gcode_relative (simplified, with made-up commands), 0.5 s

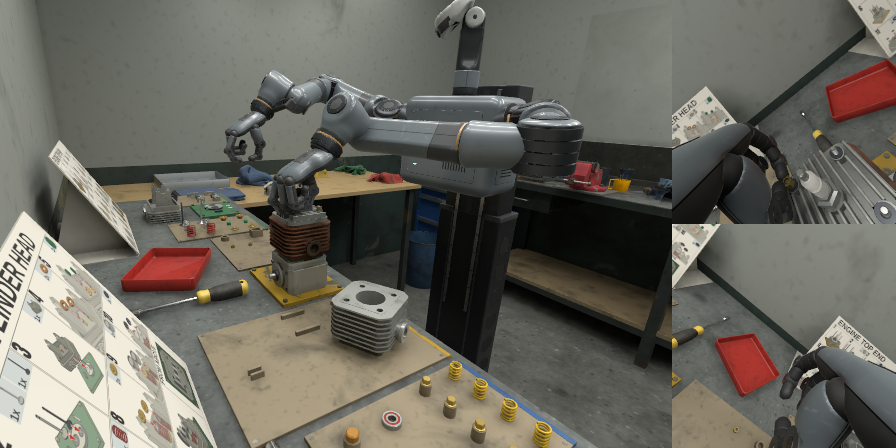R 530 -326 236, -1 0 -100, 100 -10 -1, 9, tips 17 28 107, 26 64 109, 6 43 74, -13 40 67. L 581 -10 175, -1 0 -100, -99 11 1, 0, tips 16 -42 106, 25 -56 107, 6 -44 66, -13 -40 59. Base. Camera 977 583 379, -62 -73 -29, -77 64 4

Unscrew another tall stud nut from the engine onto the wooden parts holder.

T1 G91 G1 X-0.2 Y-0.6 Z-0.3
T2 G91 G1 X-0.9 Y0.2 Z0.3 A0.0 B-0.5 C11.1 S0.3
T2 M100 (thumb) 0.4 -1.9 0.1
T2 M100 (index) 0.6 2.8 -0.2
T2 M100 (middle) 0.0 -1.0 -1.9
T2 M100 (ring) -0.2 -2.2 -1.0
M100 (base) 0.1 0.0 0.1
